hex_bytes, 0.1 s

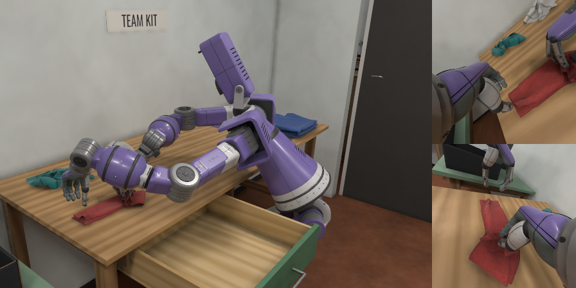R -313 659 1224, -1 97 -23, -95 -8 -29, 1, tips 15 35 124, 21 51 125, 3 52 124, -13 50 122. L -426 608 1091, 0 100 0, 70 0 -71, 40, tips 15 -19 124, 21 -74 126, 4 -74 125, -13 -74 121. Base. Camera 1491, 1 35 94, 100 -3 0

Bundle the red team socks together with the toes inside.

800800800800800800BE07FD7AF80A7FA84380F80785380A80A83C802800800800800800800950800800800800800800800800800800800800800800800
